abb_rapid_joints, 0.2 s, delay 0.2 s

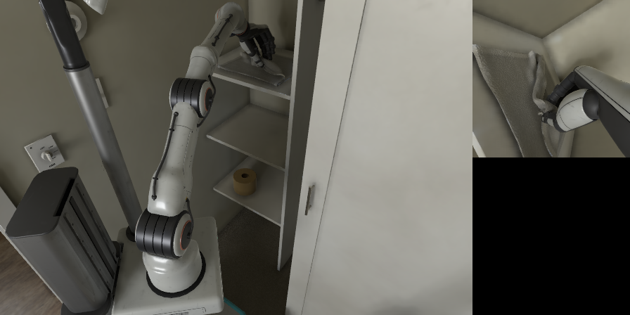R joints -68 44 38 -38 60 -19, 452 759 1272, 44 0 -90, 33 93 16, 4, tips 22 51 178, 31 78 180, 5 74 179, -18 70 173, -39 73 155. Torso joints 577. Camera 206 -502 1798, 7 77 -64, 99 -13 -4
MoveAbsJ [-67.9,43.6,38.3,-38.3,59.5,-18.6], vmax, fine, tool0;
g_MoveTo 3.6;
Set_thumb [21.7,50.8,177.6];
Set_index [31.2,77.6,179.6];
Set_middle [4.9,73.9,178.7];
Set_ring [-18.2,70.2,172.6];
Set_little [-39.0,72.7,154.6];
Set_torso [577.4];

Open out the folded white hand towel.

MoveAbsJ [-65.3,39.1,46.5,-34.7,45.9,-9.8], vmax, fine, tool0;
g_MoveTo 0.0;
Set_thumb [23.6,74.7,169.6];
Set_index [29.2,61.9,173.7];
Set_middle [6.3,67.0,175.6];
Set_ring [-18.2,70.4,172.6];
